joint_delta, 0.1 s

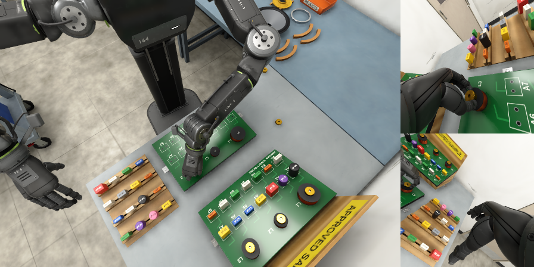R joints 23 101 -20 115 -89 53 -164, 455 -411 245, 0 0 -100, 99 14 0, 81, tips 13 -10 103, 18 89 104, 3 90 105, -11 90 102, -24 88 86. L joints 78 6 -101 78 56 -48 43, 537 -125 43, -1 2 -100, -73 68 2, 19, tips 14 -23 104, 20 -55 105, 6 -55 105, -9 -36 47, -18 -35 42. Torso joints 743. Base. Camera 658 -136 702, -32 15 -94, 48 88 -2

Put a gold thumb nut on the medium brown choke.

R500501500500500500500500t500500500 L499513506458681581191486t500501500i500501500m500501500r500500500l500500500 B500500500
